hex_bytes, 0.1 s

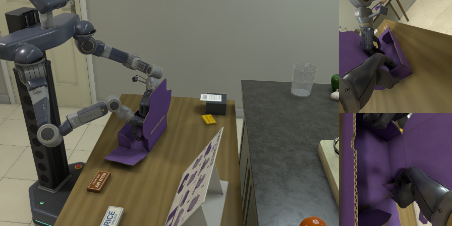R -115 969 1421, 19 92 -34, 88 -1 47, 0, tips 16 37 106, 19 51 108, 6 46 62, -10 43 56, -22 42 51. L -122 963 1632, 2 100 -7, 31 6 95, 10, tips 13 -36 123, 23 -61 123, 6 -60 123, -10 -43 53, -22 -42 51. Base. Camera 1008, 0 50 87, 100 0 0

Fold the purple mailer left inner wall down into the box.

800800800800800800FFF800800800800800800800800800800800800800800800800800800800800800FFF7F781F8108007EE8068007F0805800800800800800800800800800
